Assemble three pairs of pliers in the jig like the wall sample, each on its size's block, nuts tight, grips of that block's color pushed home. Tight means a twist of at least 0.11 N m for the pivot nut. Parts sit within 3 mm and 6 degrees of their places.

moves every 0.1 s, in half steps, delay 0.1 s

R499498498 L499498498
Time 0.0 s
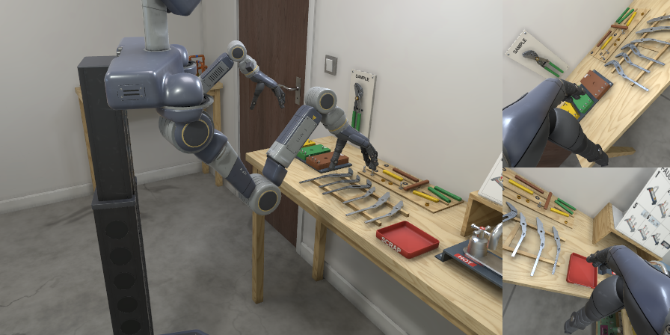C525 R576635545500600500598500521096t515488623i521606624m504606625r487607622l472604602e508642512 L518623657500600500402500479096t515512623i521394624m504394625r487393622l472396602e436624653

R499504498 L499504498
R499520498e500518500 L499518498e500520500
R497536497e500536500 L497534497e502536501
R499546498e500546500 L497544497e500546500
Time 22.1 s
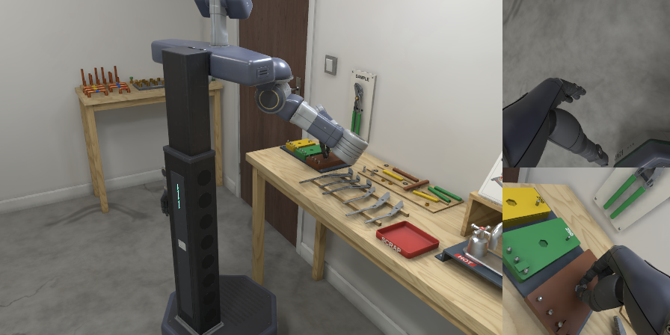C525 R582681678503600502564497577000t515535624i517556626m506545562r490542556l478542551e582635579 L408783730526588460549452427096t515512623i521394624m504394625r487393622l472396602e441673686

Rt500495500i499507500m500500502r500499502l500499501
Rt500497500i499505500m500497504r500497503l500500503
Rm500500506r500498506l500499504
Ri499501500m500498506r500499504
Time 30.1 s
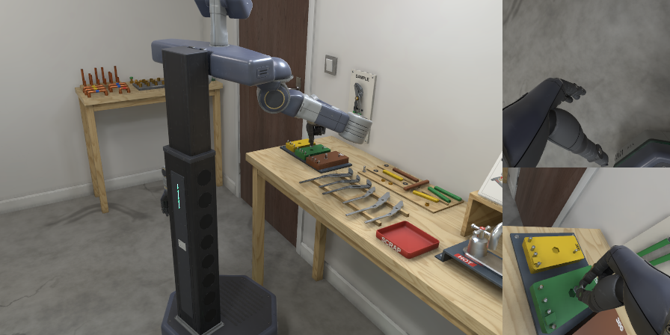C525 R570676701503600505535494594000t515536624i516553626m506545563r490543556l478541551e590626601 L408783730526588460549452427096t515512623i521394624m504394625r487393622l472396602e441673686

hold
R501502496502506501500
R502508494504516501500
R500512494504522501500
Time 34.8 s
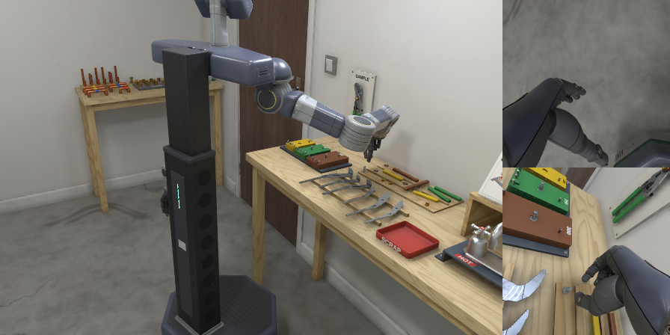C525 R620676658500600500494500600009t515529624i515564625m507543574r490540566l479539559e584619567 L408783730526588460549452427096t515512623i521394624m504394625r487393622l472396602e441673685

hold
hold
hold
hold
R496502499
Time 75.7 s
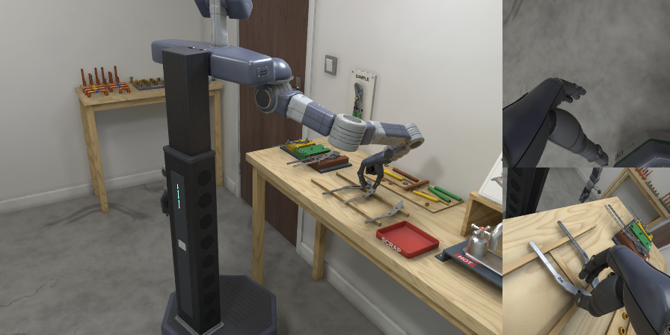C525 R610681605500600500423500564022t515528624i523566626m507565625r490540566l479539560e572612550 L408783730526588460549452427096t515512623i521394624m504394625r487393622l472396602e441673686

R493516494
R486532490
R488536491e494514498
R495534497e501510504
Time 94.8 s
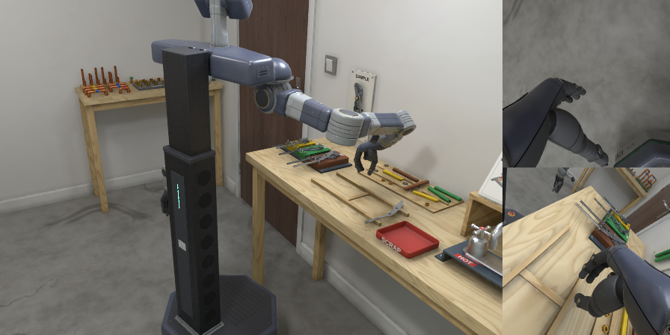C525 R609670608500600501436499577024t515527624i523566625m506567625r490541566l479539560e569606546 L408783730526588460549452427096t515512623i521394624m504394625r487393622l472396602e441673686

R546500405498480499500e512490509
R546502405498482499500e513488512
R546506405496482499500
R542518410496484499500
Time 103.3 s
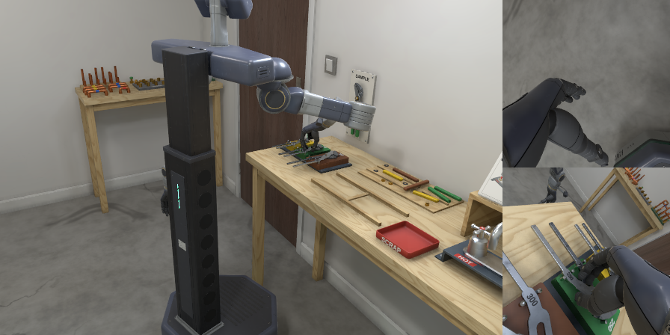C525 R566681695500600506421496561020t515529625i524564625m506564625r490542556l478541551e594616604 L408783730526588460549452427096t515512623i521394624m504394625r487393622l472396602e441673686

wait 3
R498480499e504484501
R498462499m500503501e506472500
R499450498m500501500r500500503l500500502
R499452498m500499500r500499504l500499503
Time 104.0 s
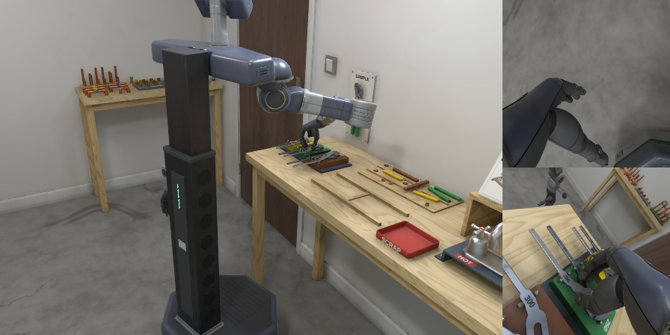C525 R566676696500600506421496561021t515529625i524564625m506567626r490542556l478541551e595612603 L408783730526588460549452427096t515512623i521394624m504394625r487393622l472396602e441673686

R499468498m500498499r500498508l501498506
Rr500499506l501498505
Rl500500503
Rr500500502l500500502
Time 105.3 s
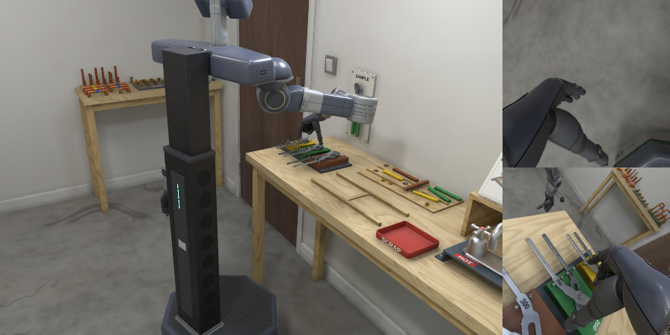C525 R566671695500600506421496561070t515489623i516605624m506542579r490540566l478539559e595610603 L408783730526588460549452427096t515512623i521394624m504394625r487393622l472396602e441673686

hold
hold
R524494486500504500500
R551492472500508500500t500510502i499491502e500494467
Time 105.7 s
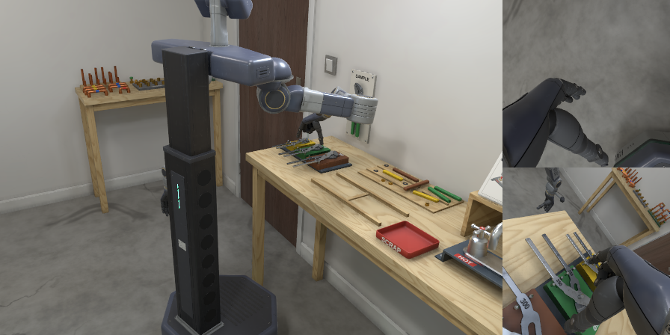C525 R566671695500600506421496561072t515488623i516606624m506544574r490540566l478539559e595610602 L408783730526588460549452427096t515512623i521394624m504394625r487393622l472396602e441673686

R575494460500516500500t500516501i499483500e500492454
R587498453498522499500t501517497i500484498e497496450
R592498450498524499500t500512493i500488492e494500451
R594498450498528499500t501512485i501488483e493498455
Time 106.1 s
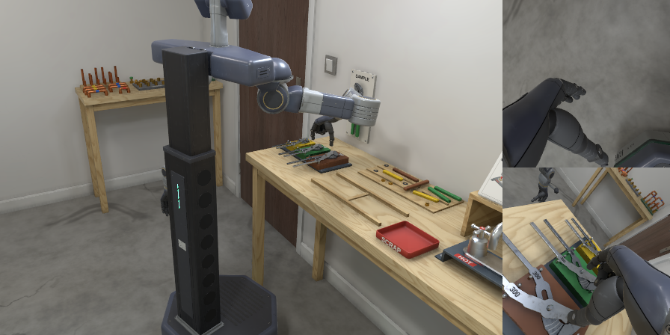C525 R583670686500600505430497571046t515505623i515588623m506544574r490540566l478539559e594609591 L408783730526588460549452427096t515512623i521394624m504394625r487393622l472396602e441673686

R594500450496530501500t500509486i501489486e491494454
R594500450496530501500t501512489i501490490e493494465
R594500450496530499500t501512495i501491498e493498471
R591500452498528499500t500503498i500499499m500500499l501500500e494498476
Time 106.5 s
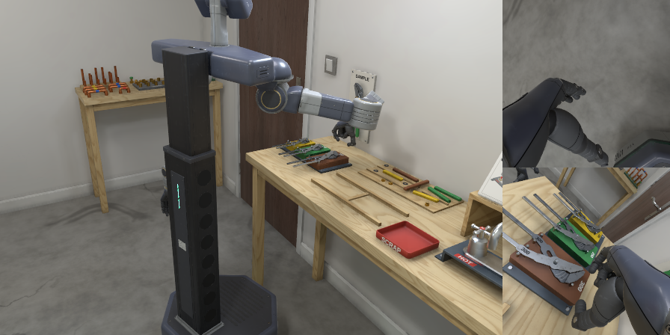C525 R604670675500600502447498585026t516518607i516574608m506544574r490540566l478539559e592608582 L408783730526588460549452427096t515512623i521394624m504394625r487393622l472396602e441673686

R591508452498526499500t500501499i500498500m501500500e496500484
R591516452498524499500t501500500i500498500m501500500e497510495
R582532455498518501500t501502500m500500501e497522505
R570548463498512499500t500504500i500497500m499500500e500526516
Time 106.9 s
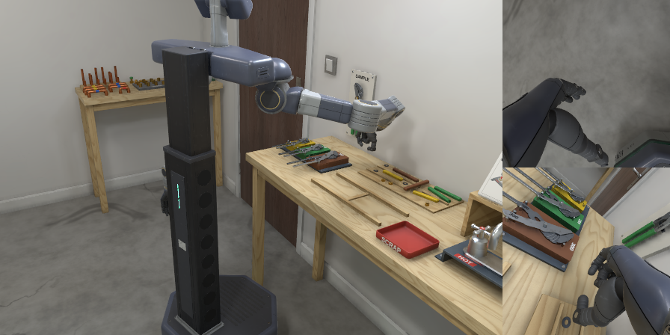C525 R624673665500600501465499594020t517522606i517570608m507544574r490540566l479539559e591611581 L408783730526588460549452427096t515512623i521394624m504394625r487393622l472396602e441672686

R543554476t500503499i501497499m499500499e501526519
R520546489t500502500i500499500m500500499
R505526495i500497499
R499508498i500501501m500500501
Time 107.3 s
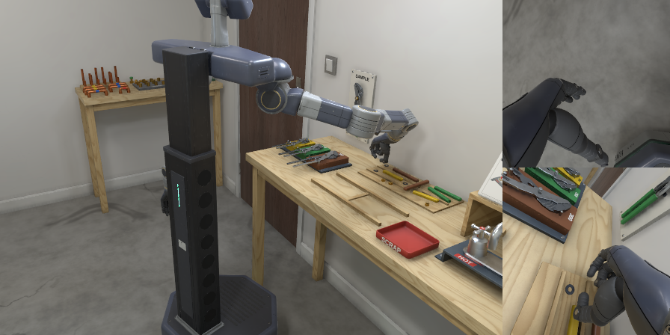C525 R633684660500600500468500595016t517525606i517568607m506544574r490540566l479539559e591616584 L408783730526588460549452427096t515512623i521394624m504394625r487393622l472396602e441673685

Ri500501500
hold
hold
hold
R498502499
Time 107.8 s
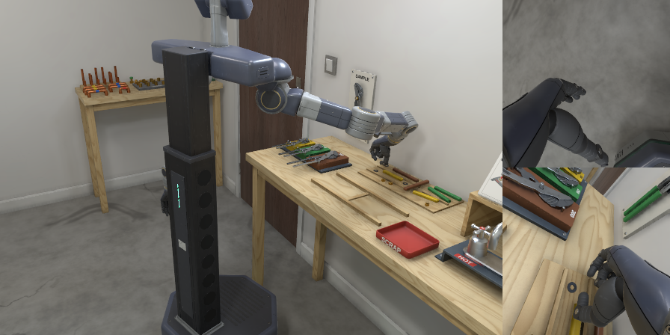C525 R633684660501600500468500595016t517525606i517569607m506544574r490540566l479539559e591616583 L408783730526588460549452427096t515512623i521394624m504394625r487393622l472396602e441673686

R494518500500502500500
R488538499499502502500
R490544497
R496538499
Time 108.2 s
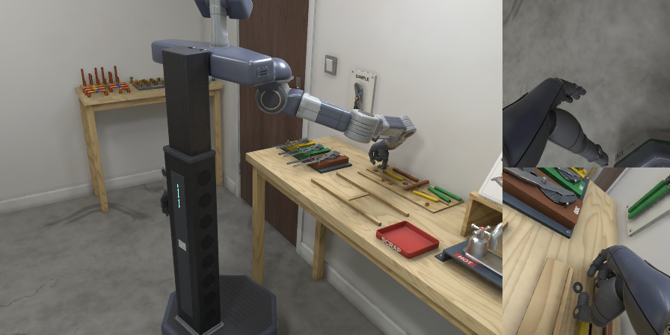C525 R631691660500600500469500595016t517525606i517569607m506544574r490540566l479539559e590620584 L408783730526588460549452427096t515512623i521394624m504394625r487393622l472396602e441673686

R498522499
hold
hold
Rt500504500i500496501
Rt500505500
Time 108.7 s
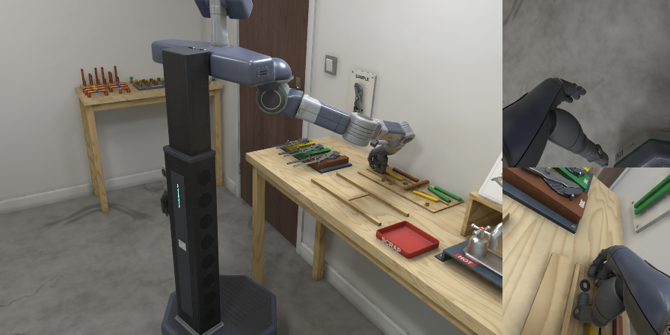C525 R631694660500600500469500595015t517526606i517568607m506544574r490540566l479539559e590622585 L408783730526588460549452427096t515512623i521394624m504394625r487393622l472396602e441673686

Ri500495500
Ri501495500
Ri501495500
R498500499t501502500i501495500
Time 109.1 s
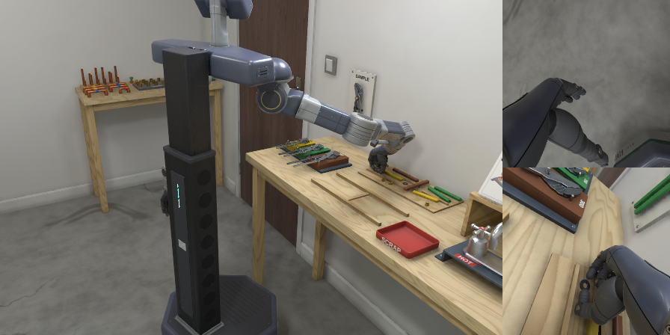C525 R631694660500600500469500595008t517530606i518562608m506543574r490540566l479539559e590621585 L408783730526588460549452427096t515512623i521394624m504394625r487393622l472396602e441673686

Rt500503500i500495500
Rt501500500i499500500
Rt500502498i500498498m500500499r500500499l500500499
Rt501503498i501497498m500500497r500500497l500500497
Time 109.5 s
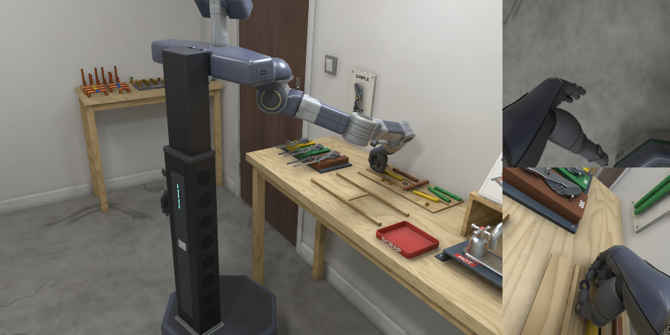C525 R631694660500600500469500595007t518530607i518560608m506543574r490540566l479539559e590622585 L408783730526588460549452427096t515512623i521394624m504394625r487393622l472396602e441673686

Rt500503498
Ri501495499m500500497r500500497
Rt499503498m500500497r500500497l501501498
Rm500500497l501501498
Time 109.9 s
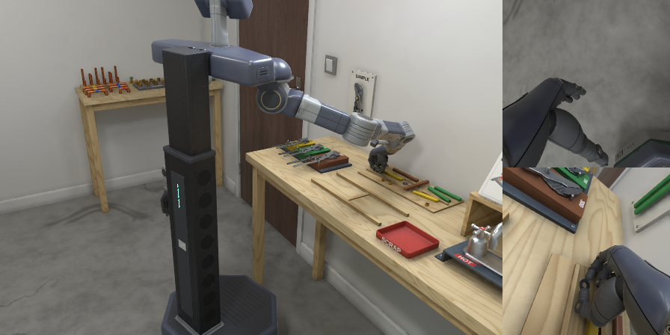C525 R631694660500600500469500595006t518531607i518561608m506544570r490540562l479540556e590621585 L408783730526588460549452427096t515512623i521394624m504394625r487393622l472396602e441673686

Rm500500497r500500497l500501498
hold
Rm500500497r500501497l500500498
hold
hold
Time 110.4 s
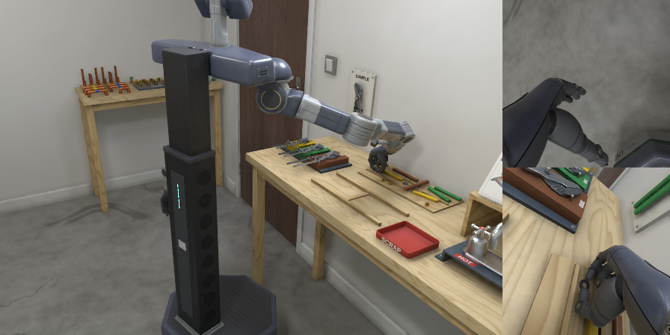C525 R631694660500600500469500595006t518531607i518561608m506544566r490541558l479541553e590621585 L408783730526588460549452427096t515512623i521394624m504394625r487393622l472396602e441673686

R498470499m500501498r500501499l500501499e504478493
R494438500e507462483
R480416505e505454474
R460410512e502452469
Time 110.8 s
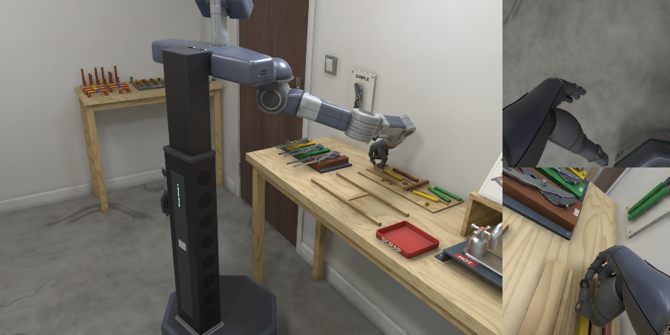C525 R630683661500600500469500595006t518531607i518561609m506545564r490542557l478542552e591615582 L408783730526588460549452427096t515512623i521394624m504394625r487393622l472396602e441673686

R435424520500502500500e498454467
R416446529500506500500e494464467
R404470535500510500500e493470471
R398486535500514500500e496470482
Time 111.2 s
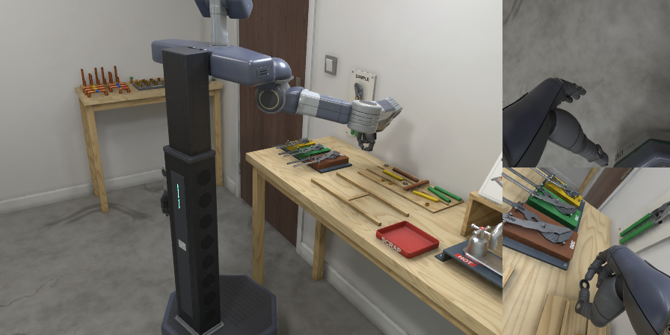C525 R613670667501600500473501596006t518531607i518561609m506545564r490542557l478542552e590606575 L408783730526588460549452427096t515512623i521394624m504394625r487393622l472396602e441673686

R395496536501516502500e500470494
R395502536501514502500e505464505
R400516534500512500500
R411530530500510500500
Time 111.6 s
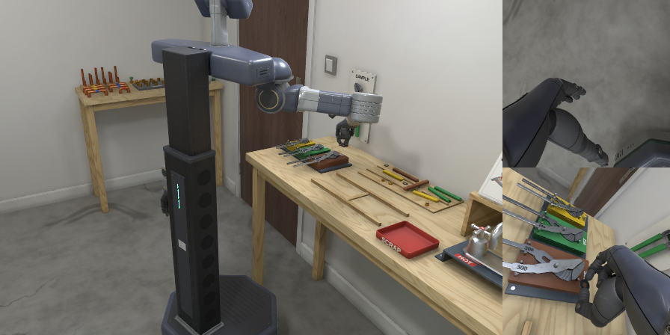C525 R589673676500600499484501599006t518531606i518561609m506545564r490542557l478542552e591598576 L408783730526588460549452427096t515512623i521394624m504394625r487393622l472396602e441673686

R439540521
R468542510
R487526503
R496508499
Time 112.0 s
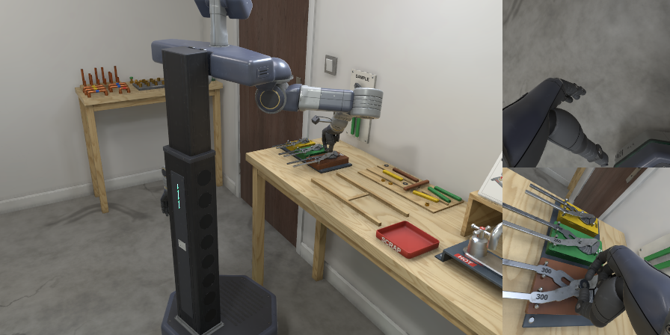C525 R582679678500600500485500599006t518531606i518561609m506545564r490542557l478542552e593600581 L408783730526588460549452427096t515512623i521394624m504394625r487393622l472396602e441673686

hold
Rt499502499i501494497r500501500
R499500498
R501508498501500504500e500508500
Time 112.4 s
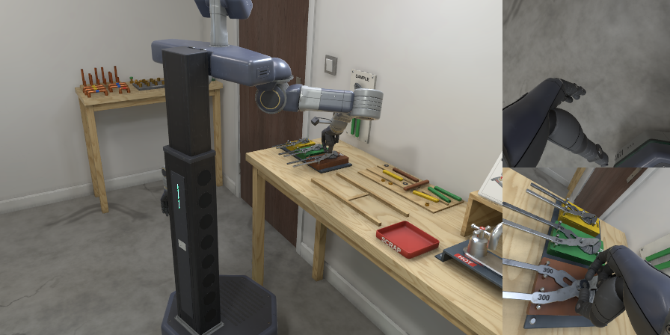C525 R582680678500600500485500599007t517531607i518561609m506545564r490542557l478542552e593600581 L408783730526588460549452427096t515512623i521394624m504394625r487393622l472396602e441673686

R503516497502500509500
R503520497
R501520498i501496498
Rt500501500i500499500
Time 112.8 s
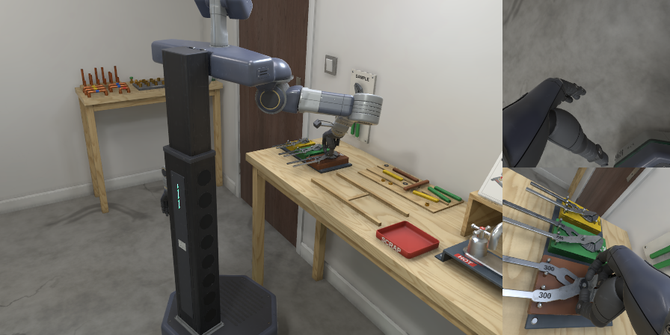C525 R583684678496600501485499599006t517531607i519560608m506545564r490543557l478542552e592604580 L408783730526588460549452427096t515512623i521394624m504394625r487393622l472396602e441673685

Rt500499500i500501500
Rt500497500i499503500
R499500498t500496500i499504500
Rt500494501i499508500m500499502r500500502l500500502
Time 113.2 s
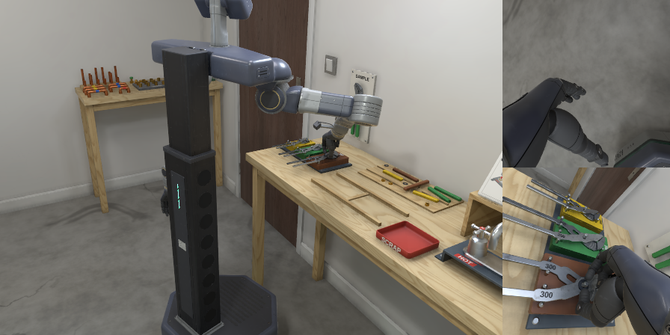C525 R583684678496600500485499599010t517529607i518563608m506545564r490543557l478542552e592604580 L408783730526588460549452427096t515512623i521394624m504394625r487393622l472396602e441673685

Rt500497500i499506500m500499505r500500503l500498504
Rm500499507r500498506l500499503
Ri500501499m500500506l501498504
Rm500500505r500500502
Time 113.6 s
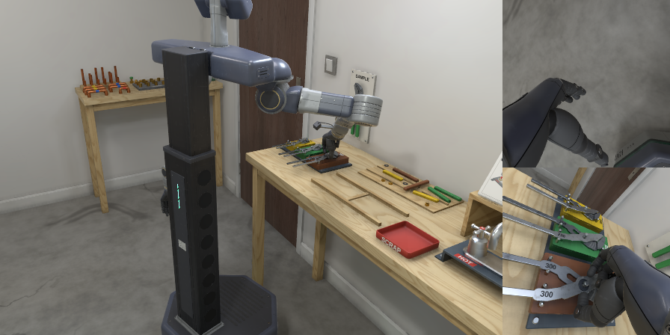C525 R583684678496600500485499599015t517526607i517569608m506543571r490541563l478540556e592604580 L408783730526588460549452427096t515512623i521394624m504394625r487393622l472396602e441673685

Rr500500502l501499503
Rm500500502r500500502l500500502
hold
Rl500500501
Ri500499500r500499501
R498494499t501503499i500497500
